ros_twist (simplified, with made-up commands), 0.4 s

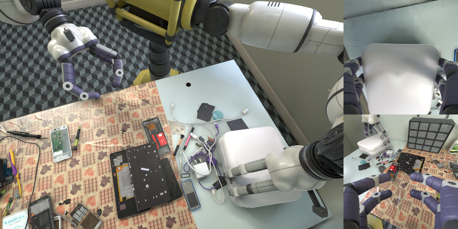R 568 167 175, 25 78 -57, 95 -31 0, 56, tips 29 -41 218, 29 40 219, -29 41 219, -29 -41 218. L 513 799 70, 7 2 -100, 64 -77 3, 202, tips 30 126 228, 29 -125 228, -29 -125 228, -29 127 227. Camera 743 528 720, -37 -19 -91, -53 85 3

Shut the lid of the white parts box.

right_twist: {linear: {x: 0.000, y: 0.000, z: 0.000}, angular: {x: 0.00, y: 0.00, z: 0.00}}
right_gripper: {position: 0.056}
right_thumb: {thumb_x: 0.000, thumb_y: 0.000, thumb_z: 0.000}
right_index: {index_x: 0.000, index_y: 0.000, index_z: 0.000}
right_middle: {middle_x: 0.000, middle_y: 0.000, middle_z: 0.000}
right_ring: {ring_x: 0.000, ring_y: 0.000, ring_z: 0.000}
left_twist: {linear: {x: 0.002, y: 0.001, z: -0.006}, angular: {x: 0.00, y: 0.00, z: 0.00}}
left_gripper: {position: 0.202}
left_thumb: {thumb_x: 0.000, thumb_y: 0.044, thumb_z: -0.015}
left_index: {index_x: 0.000, index_y: -0.065, index_z: -0.020}
left_middle: {middle_x: 0.000, middle_y: -0.067, middle_z: -0.021}
left_ring: {ring_x: 0.000, ring_y: 0.075, ring_z: -0.020}
